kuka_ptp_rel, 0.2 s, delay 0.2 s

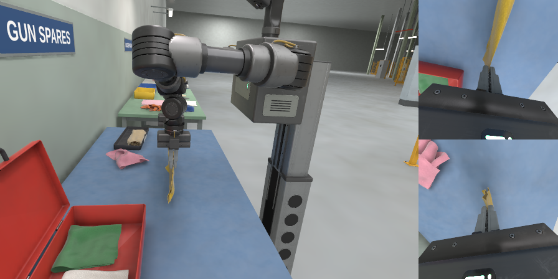R joints 93 16 -111 122 -71 -8 100, 400 -123 968, 0 0 -100, -100 -5 0, 2. L joints 94 16 -114 124 -68 -9 108, 389 129 968, 0 0 -100, -100 -5 0, 2. Torso joints 841. Base. Camera 399 973 1351, -15 -94 -32, -99 13 7

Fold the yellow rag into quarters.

R: GRIP(0.4)
L: GRIP(0.0)
